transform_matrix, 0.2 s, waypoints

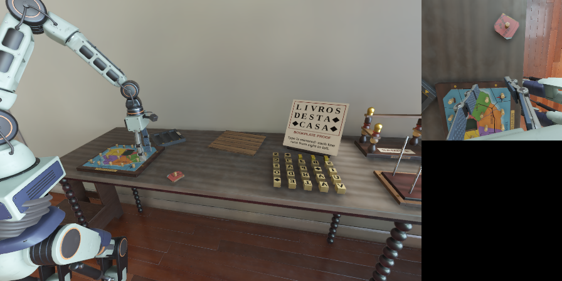R 265 -349 84, 0 -1 -100, -99 11 0, 70. Base. Camera -556 -602 488, 91 -5 -42, -9 -99 -7
matrix: -0.114 -0.994 0.001 0.265 -0.994 0.114 -0.006 -0.349 0.006 -0.002 -1.000 0.084; gripper: 0.070
base: 0.000 0.000 0.000

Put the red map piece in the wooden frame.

matrix: 0.130 -0.991 0.003 0.247 -0.991 -0.130 -0.005 -0.373 0.006 -0.002 -1.000 0.084
